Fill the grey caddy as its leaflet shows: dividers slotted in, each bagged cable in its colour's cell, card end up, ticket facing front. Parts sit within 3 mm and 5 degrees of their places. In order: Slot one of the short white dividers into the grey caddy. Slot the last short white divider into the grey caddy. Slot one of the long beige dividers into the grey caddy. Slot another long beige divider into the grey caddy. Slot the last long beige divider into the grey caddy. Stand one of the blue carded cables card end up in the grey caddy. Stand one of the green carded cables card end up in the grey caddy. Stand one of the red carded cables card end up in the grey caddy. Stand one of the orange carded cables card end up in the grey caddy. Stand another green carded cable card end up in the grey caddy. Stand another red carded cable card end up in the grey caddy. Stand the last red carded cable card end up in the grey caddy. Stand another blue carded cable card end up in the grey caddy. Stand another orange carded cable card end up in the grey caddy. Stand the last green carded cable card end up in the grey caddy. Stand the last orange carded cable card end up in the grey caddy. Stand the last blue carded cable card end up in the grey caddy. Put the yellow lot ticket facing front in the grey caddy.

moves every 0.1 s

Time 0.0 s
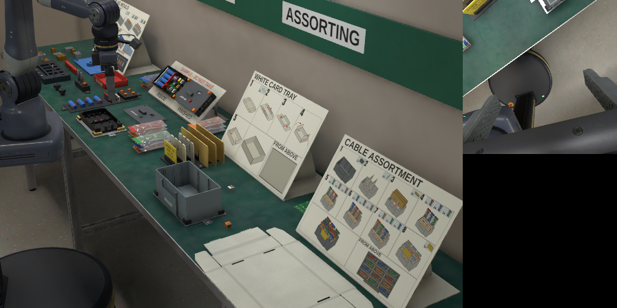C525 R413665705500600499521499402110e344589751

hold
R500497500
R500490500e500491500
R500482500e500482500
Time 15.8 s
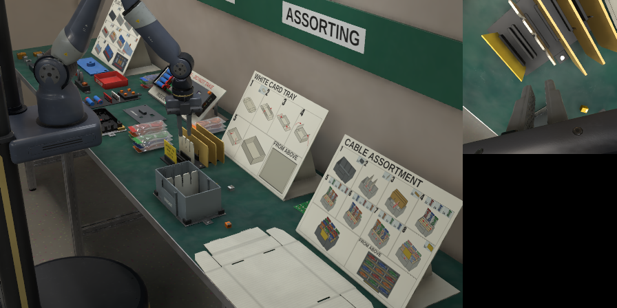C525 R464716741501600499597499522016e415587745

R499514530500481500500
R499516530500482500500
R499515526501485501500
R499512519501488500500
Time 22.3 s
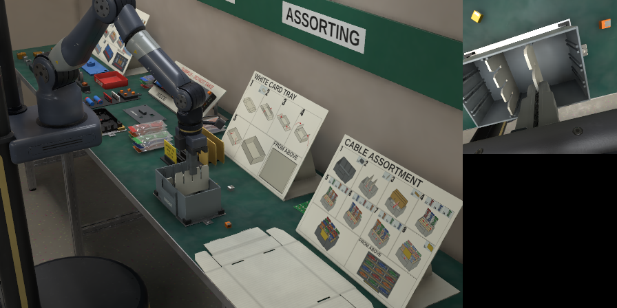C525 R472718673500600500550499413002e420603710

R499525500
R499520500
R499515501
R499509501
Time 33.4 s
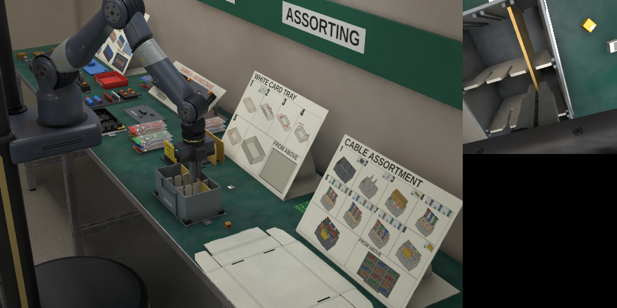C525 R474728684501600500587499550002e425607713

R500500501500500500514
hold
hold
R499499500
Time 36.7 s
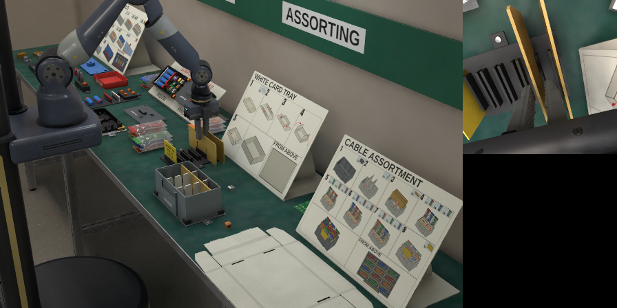C525 R477729763500600500586500550016e429600758

R499499499500500500484
hold
hold
hold
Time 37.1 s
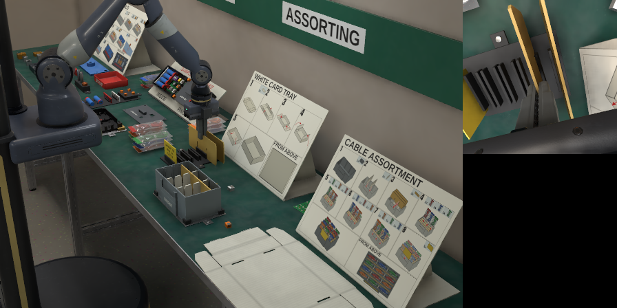C525 R477729762500600500586500550002e429600758

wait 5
R500500499
hold
hold
hold
R499489499
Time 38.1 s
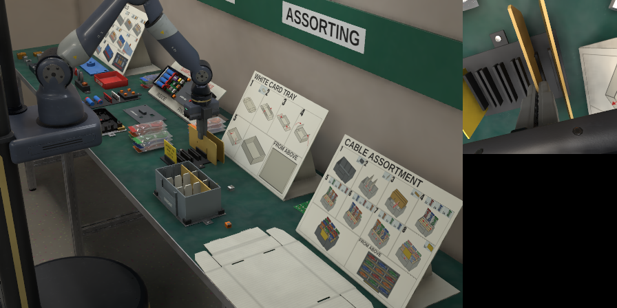C525 R477729762500600500586500550002e429600758

R499479498
R498478490
R497482480
R496481468
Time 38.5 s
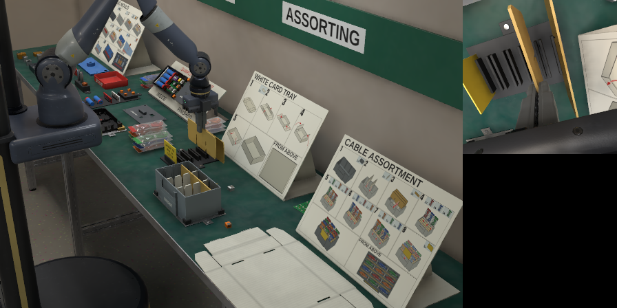C525 R476720756500600500587500550002e424595755

R495480459
R494478453
R495478452
R495479451
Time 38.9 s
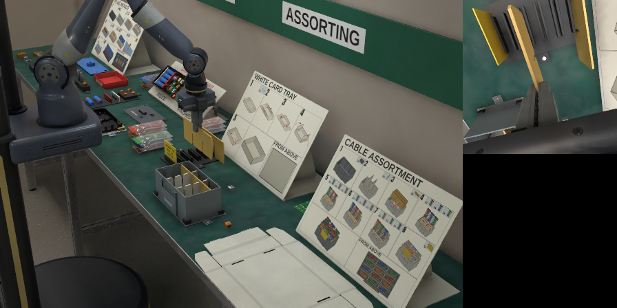C525 R473710736500600500587500550002e418590744

R495480452500499500500
R495481452
R495482451
R495484451
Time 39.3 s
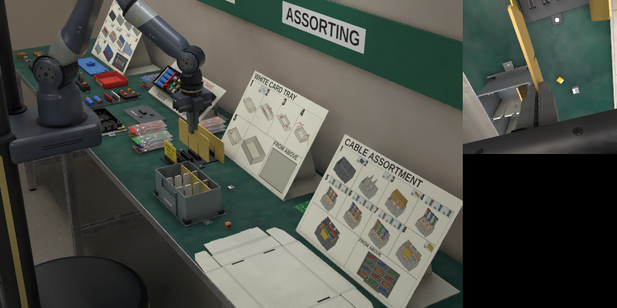C525 R471702714500600501586500551002e412587735

R495486450
R495490449
R495494449
R495501450500501500500
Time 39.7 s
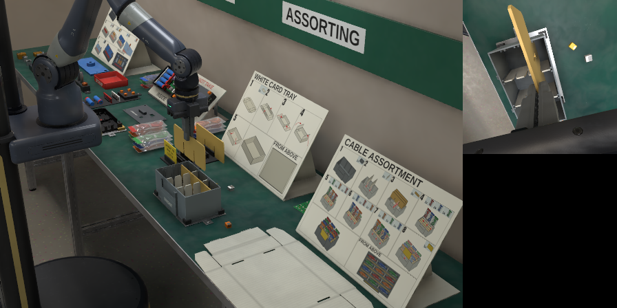C525 R469699695500600500586500551002e410588726

R496508455
R497515469
R498518485
R499512495
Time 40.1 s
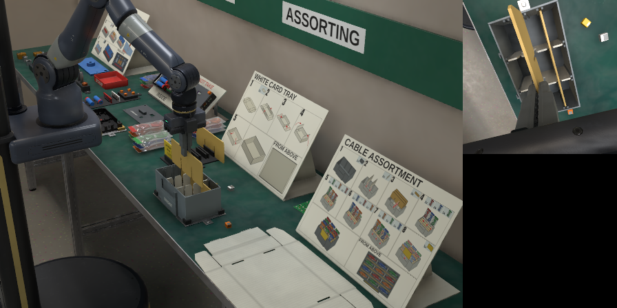C525 R467705680500600501587500550002e413593717

hold
hold
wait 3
R500499502
hold
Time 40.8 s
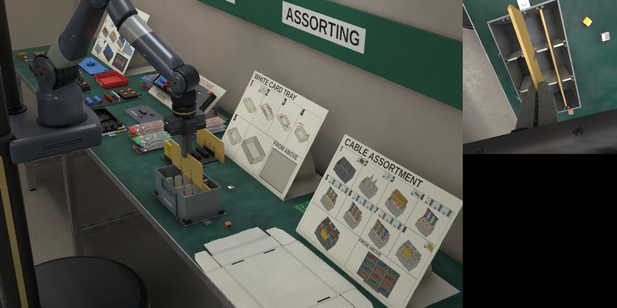C525 R467706680500600500587500550002e413594717

hold
hold
R499505500
R499510501499500499500
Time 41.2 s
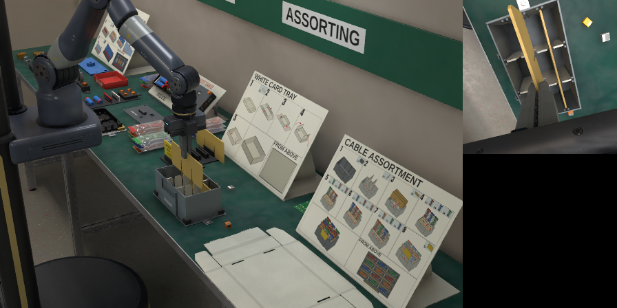C525 R467707681500600500587500550002e413594717

R499512501
R500512501
R499516500
R499521500
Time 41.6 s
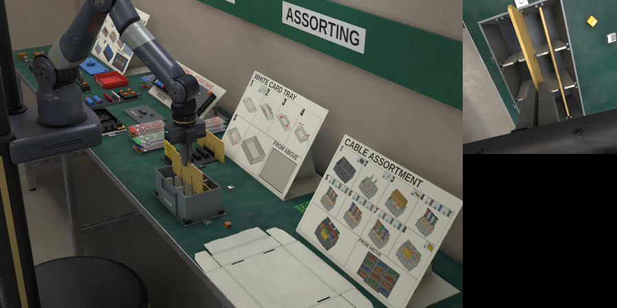C525 R467714681501600500587500550002e416596715

R499525500
R500527501
R500524501
R500520500
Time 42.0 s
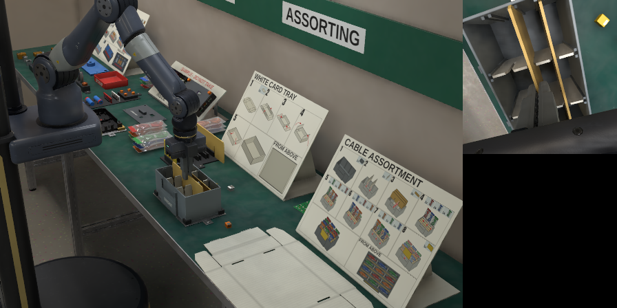C525 R468725681500600500587500550002e420602712

R499515500500500500500
R499509500
R499504501
hold
hold
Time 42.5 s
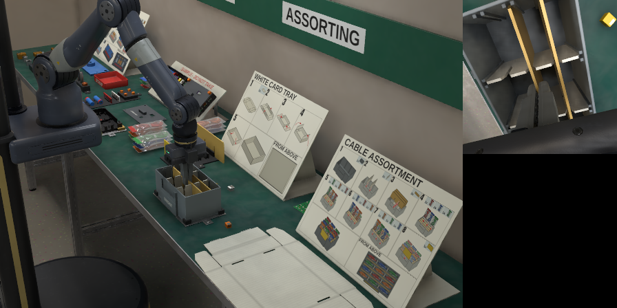C525 R468728680500600500587500550002e422605711

R500499500
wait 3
R499500501500500500514
hold
hold
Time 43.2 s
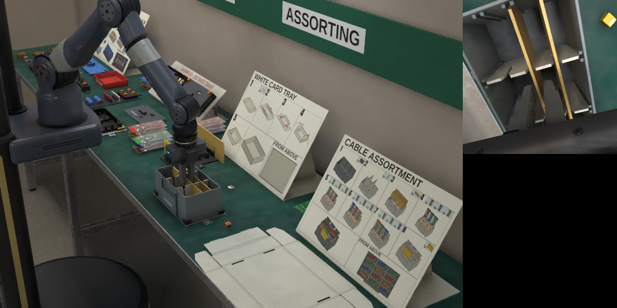C525 R468729681500600500587500550014e422605711

hold
hold
hold
R499495500
R499487500
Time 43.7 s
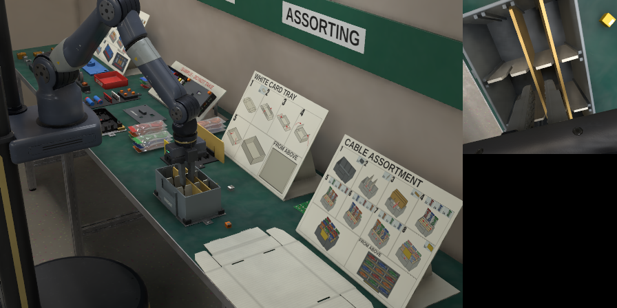C525 R467727681500600500587500550016e422605711

R499482504
R499484513
R499488524
R499490538
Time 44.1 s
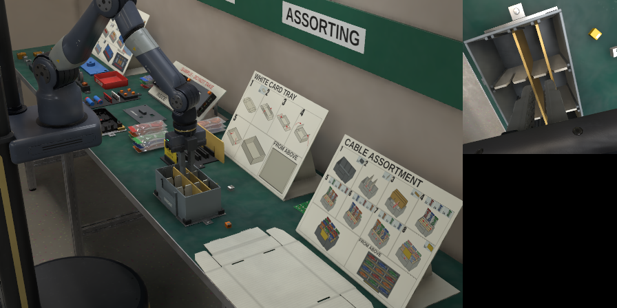C525 R467721688500600500587500550016e419599716

R499491547501501501500
R500492551
R502492552501500501500
R504492551501500501500
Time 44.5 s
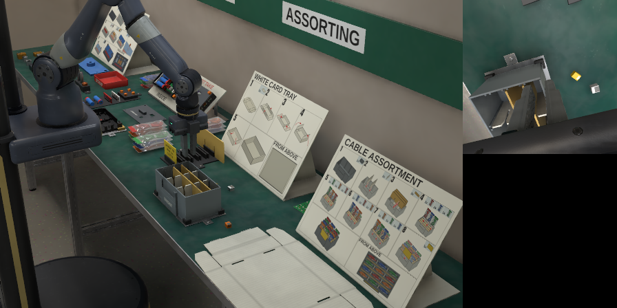C525 R469718710499600501587500550016e419594728

R507493551
R510496550501500501500
R513498550
R515502549500500500500
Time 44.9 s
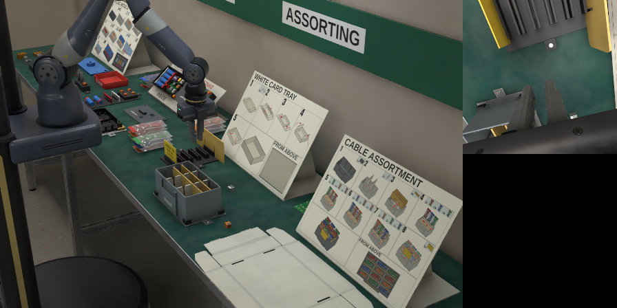C525 R474716733498600501587501549016e421593739

R515505549500500499500
R514508548500499499500
R513510548500499499500
R512511548
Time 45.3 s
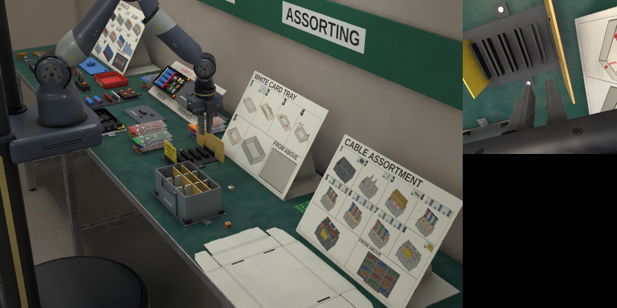C525 R480720754499600500587501550016e426596751

R509511542500500499500
R506512531
R503512518
R501515508
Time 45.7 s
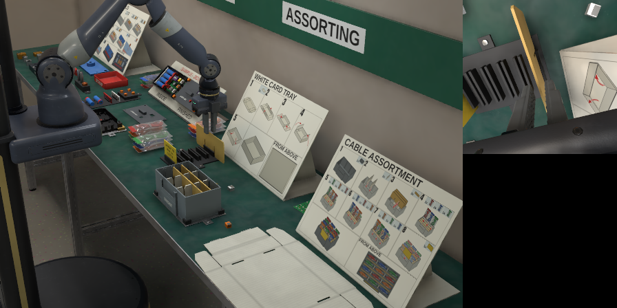C525 R483726766500600500587500550016e430601759

R499514502
R499508499
hold
hold
hold
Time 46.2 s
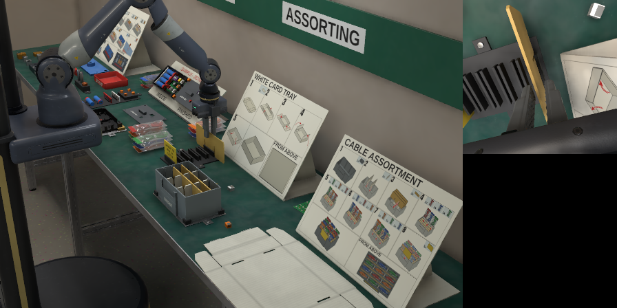C525 R483729766500600500587500550016e432603760

R499500500
hold
R498500499
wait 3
R500499500500500500484
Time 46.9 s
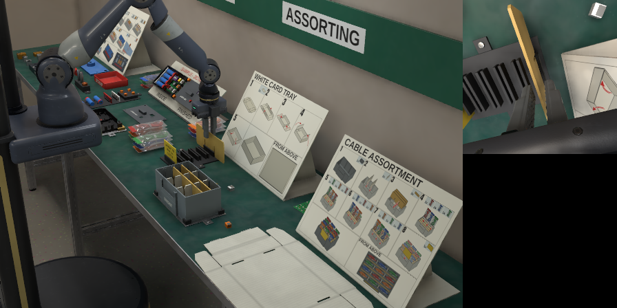C525 R483729766500600500587500550016e432603759

hold
R499500499
R499500499
hold
hold
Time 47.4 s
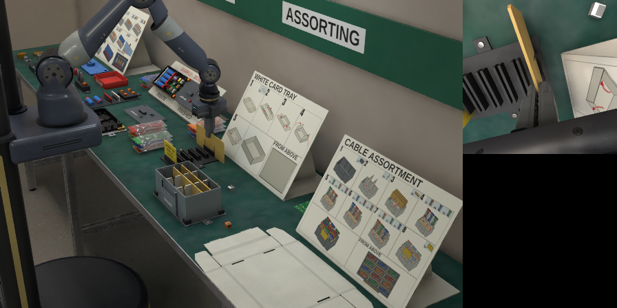C525 R483729766500600500587500550002e432603759

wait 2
R499490500
R499480498
R497479491
R495483481
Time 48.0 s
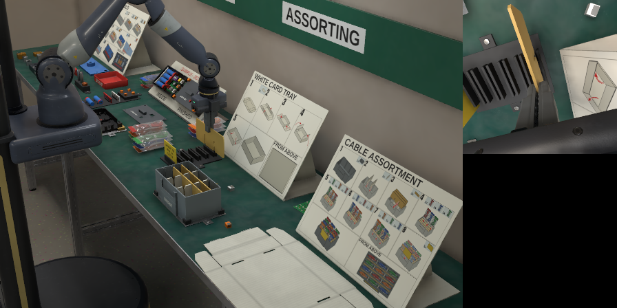C525 R483723764500600500587500550002e429599758

R492484469
R490482459
R489481455
R489481454
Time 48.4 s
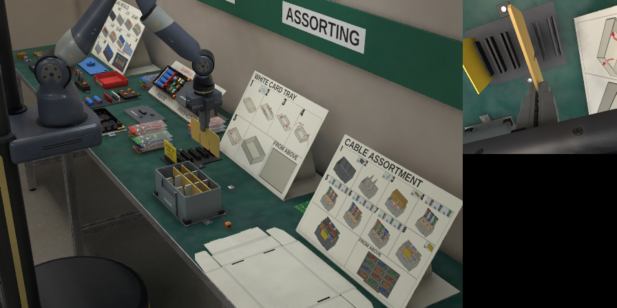C525 R479716748500600501587500550002e423593749

R489481453
R490481453499499500500
R490482453
R490483454
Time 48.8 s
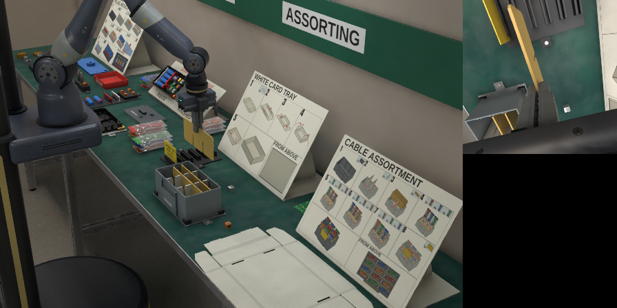C525 R474708728500600500586500551002e416589740

R490484453
R490486453
R489487452
R489488452500501500500
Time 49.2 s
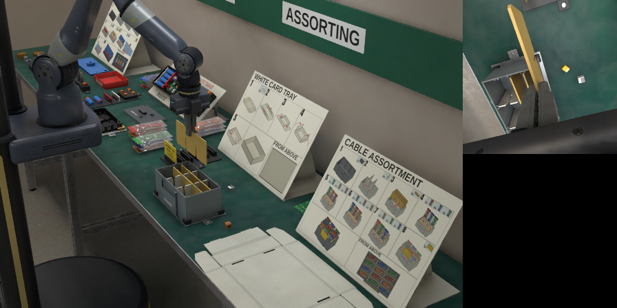C525 R469701707500600500586500551002e410587731

R488491451
R488496451
R488502453
R489509458
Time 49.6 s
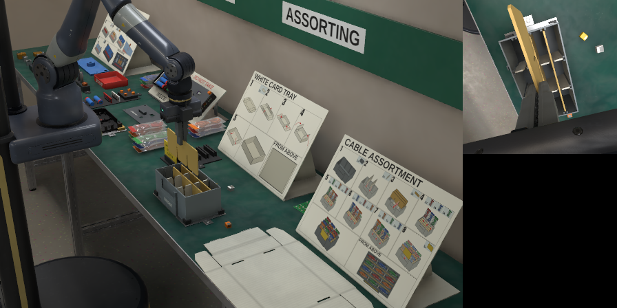C525 R464699685500600500587500550002e408588721

R492515471
R496517485500500499500
R499512496
hold
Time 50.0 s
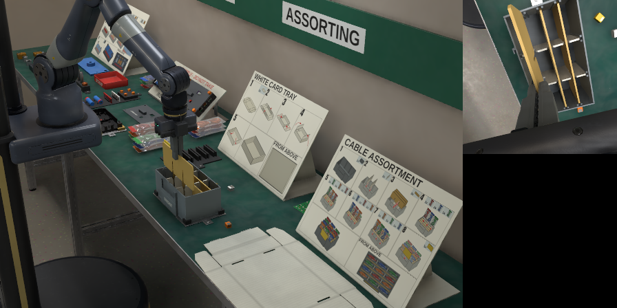C525 R461706677500600501587499550002e410592715

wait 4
R500499501
hold
hold
hold
R499504501499500500500
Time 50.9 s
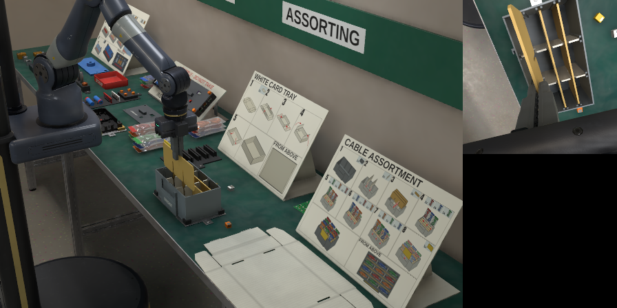C525 R462706677500600500587499550002e410592715

R499509501
R499512501
R499513500
R499516500
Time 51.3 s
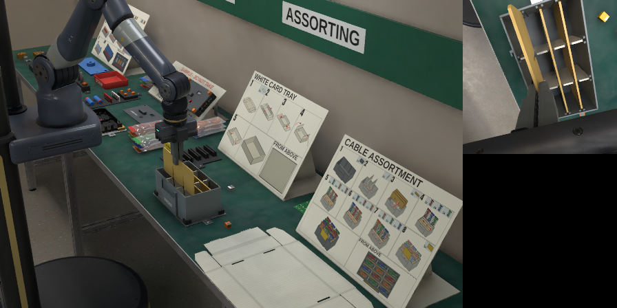C525 R461711677500600500587500550002e412594714

R500520501
R500524501
R500526500
R499525500
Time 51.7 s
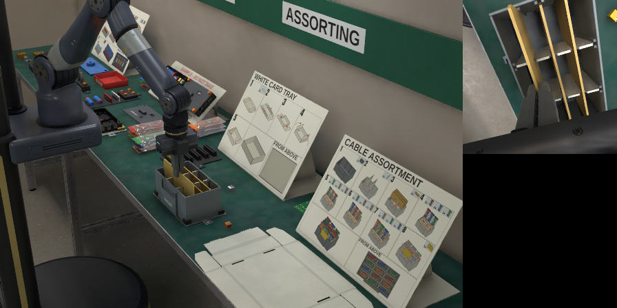C525 R461721677500600500587500550002e416599711

R499520500
R500514500
R500509501
R500504501
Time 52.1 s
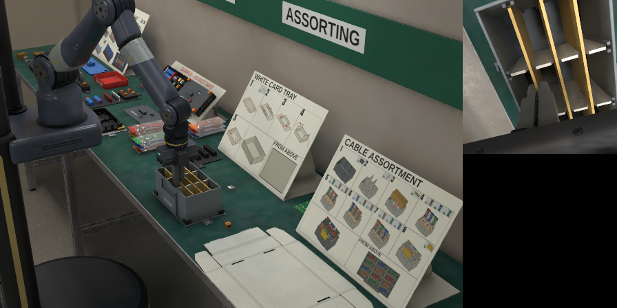C525 R462728677500600500587500550002e419603709

hold
hold
R499500500500500499522
hold
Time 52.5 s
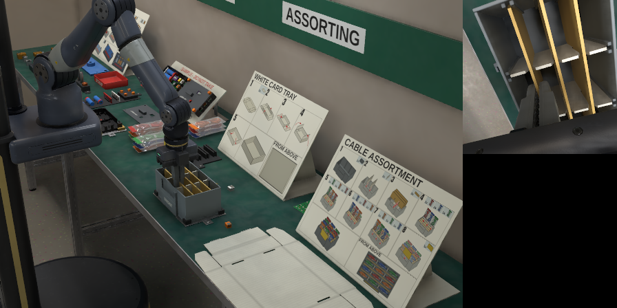C525 R461729677501600500587499550008e419604709

R499500500499500500500
hold
hold
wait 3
R500498501
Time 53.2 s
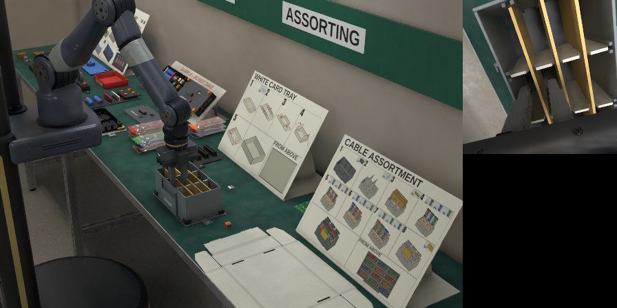C525 R461729677501600499587500550024e419604709

R500489501
R499481502
R495482511501502500500
R491487523501503500500
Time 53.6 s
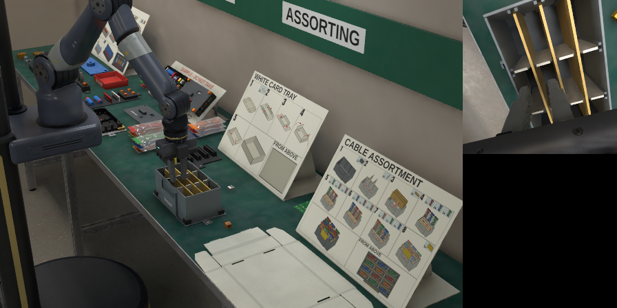C525 R461723679501600500587499549024e417600711

R487490537501505499500
R484491546501506499500
R483491550501506499500
R483492552501507499500
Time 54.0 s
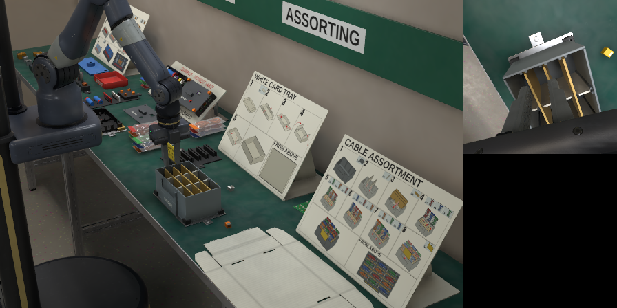C525 R455719698502600501591498542024e412591722

R483493552501507499500
R483493551500507499500
R483494552500508499500
R484495551501508499500
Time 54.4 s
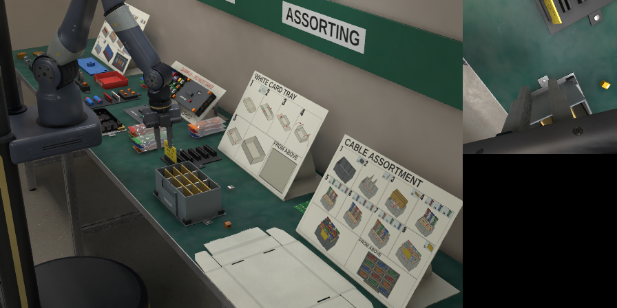C525 R448716720504600500595496531024e407584734

R485496551501508498500
R485496552501509498500
R485496552501509498500
R485497552501509498500
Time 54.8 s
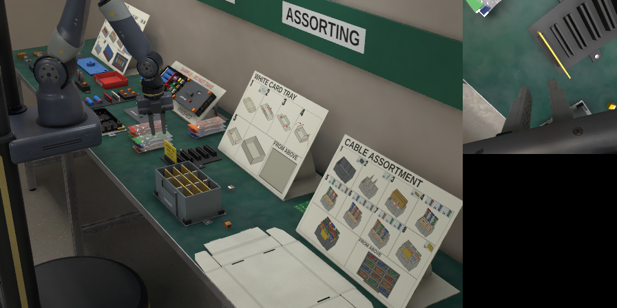C525 R442715743508600500598492518024e401580747

R486498551502509498500
R486498552502509498500
R486499553503509497500
R487499553503509497500
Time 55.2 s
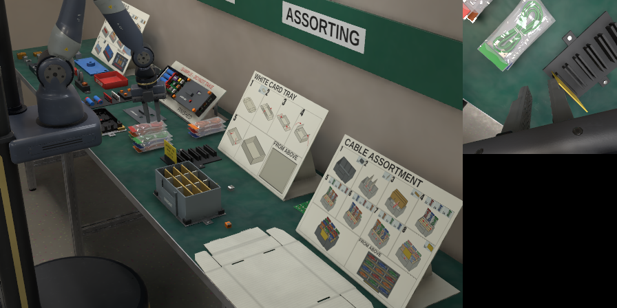C525 R437714763511599501599489506024e397578758

R487500552504509497500
R487500553504508496500
R487501553505508496500
R488501554506509497500
